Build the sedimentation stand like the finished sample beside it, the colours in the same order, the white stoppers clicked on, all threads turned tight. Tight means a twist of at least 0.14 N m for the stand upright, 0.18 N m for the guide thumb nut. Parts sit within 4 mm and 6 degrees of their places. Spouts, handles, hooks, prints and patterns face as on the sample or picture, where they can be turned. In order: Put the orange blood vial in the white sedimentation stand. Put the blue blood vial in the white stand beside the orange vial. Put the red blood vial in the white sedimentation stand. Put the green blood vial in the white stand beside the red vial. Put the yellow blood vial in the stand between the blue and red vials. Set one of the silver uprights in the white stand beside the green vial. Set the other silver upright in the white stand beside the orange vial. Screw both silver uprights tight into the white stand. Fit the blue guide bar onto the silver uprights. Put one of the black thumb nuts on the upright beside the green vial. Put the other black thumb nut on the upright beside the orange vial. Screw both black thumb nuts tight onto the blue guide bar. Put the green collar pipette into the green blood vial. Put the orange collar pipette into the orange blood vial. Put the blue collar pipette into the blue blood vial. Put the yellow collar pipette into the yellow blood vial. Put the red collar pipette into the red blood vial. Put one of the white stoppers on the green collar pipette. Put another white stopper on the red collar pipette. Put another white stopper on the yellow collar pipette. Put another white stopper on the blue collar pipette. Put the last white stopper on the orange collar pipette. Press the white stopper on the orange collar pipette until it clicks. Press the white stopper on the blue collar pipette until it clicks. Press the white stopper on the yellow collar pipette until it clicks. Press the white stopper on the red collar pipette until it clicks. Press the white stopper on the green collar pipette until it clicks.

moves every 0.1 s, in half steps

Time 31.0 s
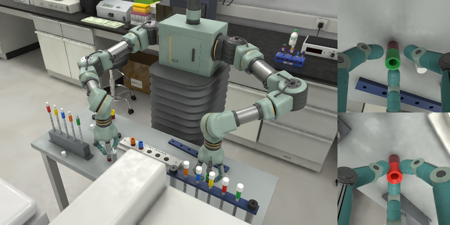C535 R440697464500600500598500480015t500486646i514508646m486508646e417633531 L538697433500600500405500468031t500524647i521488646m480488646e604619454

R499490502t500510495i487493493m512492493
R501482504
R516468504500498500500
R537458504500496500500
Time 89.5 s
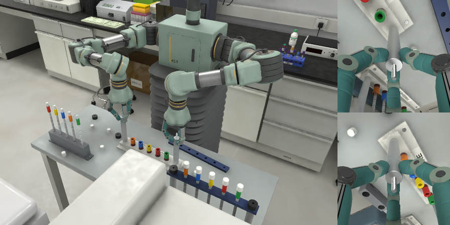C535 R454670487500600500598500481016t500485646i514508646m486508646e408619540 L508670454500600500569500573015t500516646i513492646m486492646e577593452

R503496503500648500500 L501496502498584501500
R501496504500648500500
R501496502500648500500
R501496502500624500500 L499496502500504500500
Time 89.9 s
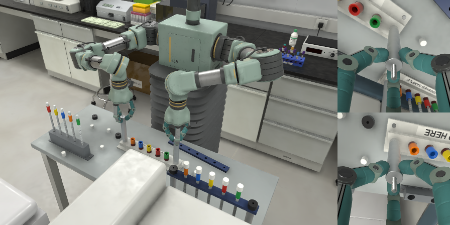C535 R454670487500600500556500417016t500485646i514508646m486508646e409624539 L509670454500600500585500552015t500516646i513492646m487492646e577592452

R501496502500582500500
hold
hold
hold
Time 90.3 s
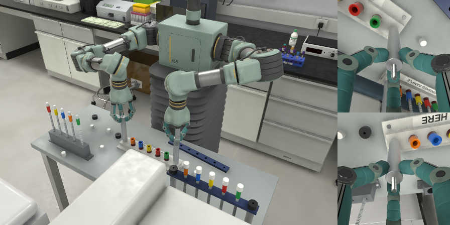C535 R454670487500600500532500405016t500485646i514508646m486508646e409627539 L508670454500600500585500552015t500516647i513492646m487492646e576592452

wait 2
Rt500510495i486494493m513492493 Lt500489495i488509493m513509492
Rt500501500i499500500m501500500 Lt500499500i499500500m501500500
Rt500498500i501501500m499501500 Lt500501500i501499500m499499500
Rt500497500i502501500m498501500 Lt500502500i502499500m498499500
Rt500497499i503502499m497501499 Lt500503499i503498499m497498499
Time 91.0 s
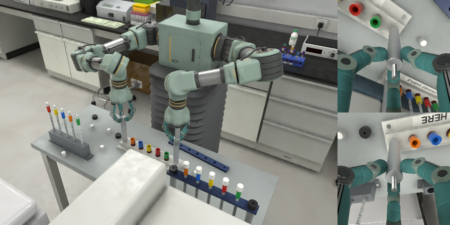C535 R454669487500600500532500405021t500482646i516509646m484509647e409627539 L508669454500600500585500552021t500519647i515491646m484491647e576592452

Lt500503499
hold
Rt500498500i501501500m499501500
R501498504500476500500t500498501i501501501m499501501 L503498503500476500500i501500500
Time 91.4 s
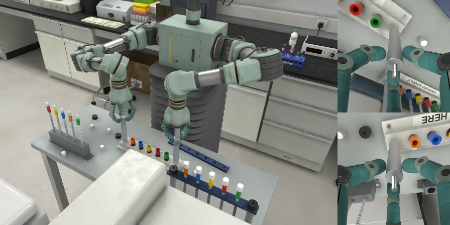C535 R454669487500600500532500405026t500480646i518510646m482510646e409627539 L508670454500600500585500552026t500521646i517490646m482489646e576592452

R501498504500434500500e498488501 L503498503500434500500i502500501m499500501
R501498502500394500500 L502498501500392500500
R501498502500368500500 L501498502500366500500i501499501
R501498502500358500500 L501498502500356500500
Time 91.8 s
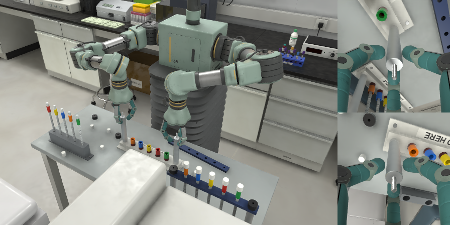C535 R454669487500600500576500435028t500478647i519511647m481511647e409624539 L508670454500600500546500589027t500521646i519489647m481489647e577594452

R501496502500354500500 L501498502500352500500
R501498502500352500500 L501496502498350501500
R501498502500352500500 L501496502498350501500
R501498502500352500500 L501498504498350501500
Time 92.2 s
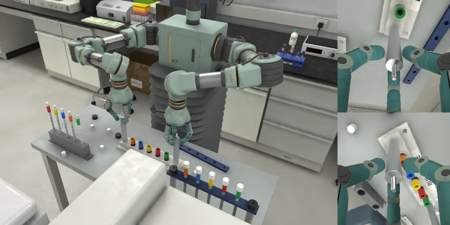C535 R454670487500600500600500509028t500478647i519511647m481511647e408617540 L508670454500600500469500595027t500521646i519489647m481489647e577596451

R501496502500354500500 L501498504501350502500e499518496
R501496504500354500500 L501498504501350502500
R501496504500354500500 L501498502500350500500
R501498504500352500500e501476502 L501498502500350500500
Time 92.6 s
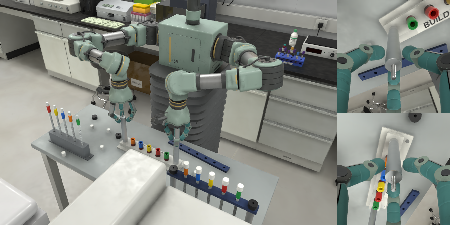C535 R454669487500600500564500577028t500478647i519511647m481511647e408611540 L508670454500600500410500543027t500521646i519489647m481489647e578599450

R501498502500352500500 L501498502500350500500
R501498502500352500500 L501498502500350500500
R501498502500352500500 L501496502500350500500
R501496502500352500500 L501496502500350500500
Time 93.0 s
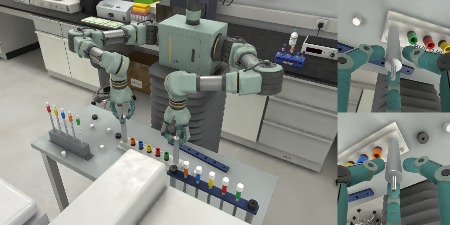C535 R454670487500600500490500599028t500478647i519511647m481511647e408607540 L508670454500600500406500465027t500521646i519489647m481489647e578603450

R501496502500352500500 L501496502500352500500
R501496502500352500500 L501498504500352500500
R501498502500352500500 L501498504500350500500
R501498502500352500500 L501498502500350500500
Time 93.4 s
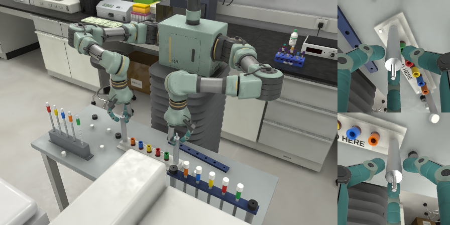C535 R454669487500600500422500562028t500478647i519511647m481511647e409602541 L509670454500600500460500408027t500521646i519489647m481489647e579607449

R501498502500352500500 L501498502500350500500
R501496504500352500500 L501498502500350500500
R501498504500352500500 L501498502500350500500
R501498504500352500500 L499498504500350500500
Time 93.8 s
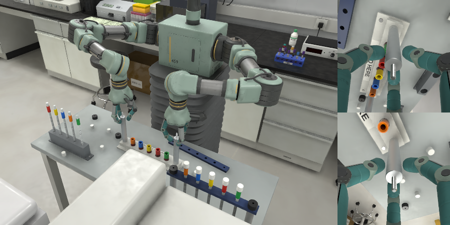C535 R454669487500600500401500488028t500478647i519511647m481511647e410598541 L508670454500600500538500408027t500521646i519489647m481489647e579612449

R501498502500354500500 L499496504500352500500
R499498502500354500500 L499498504500376500500
R499496502500352500500 L501498502500418500500
R499498502500352500500
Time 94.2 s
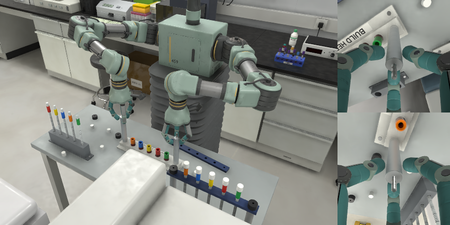C535 R454669487500600500439500421028t500478647i519511647m481511647e411595541 L508670454500600500585500448027t500521646i519489647m481489647e578616449

R501498502500352500500
R501498502500376500500
R501496502500418500500
hold
